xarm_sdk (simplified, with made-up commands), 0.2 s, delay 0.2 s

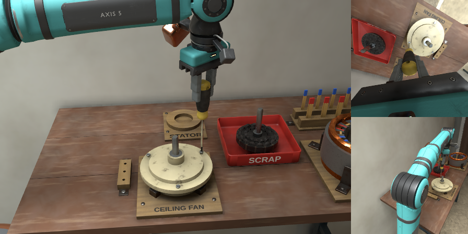R 672 330 234, -5 4 -100, -55 -83 -1, 31. Camera 841 -394 639, -26 80 -53, 95 30 -3
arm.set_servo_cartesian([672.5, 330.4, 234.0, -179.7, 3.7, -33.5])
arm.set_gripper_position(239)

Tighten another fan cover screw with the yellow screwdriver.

arm.set_servo_cartesian([672.0, 329.8, 229.8, -180.0, 4.0, -27.1])
arm.set_gripper_position(167)
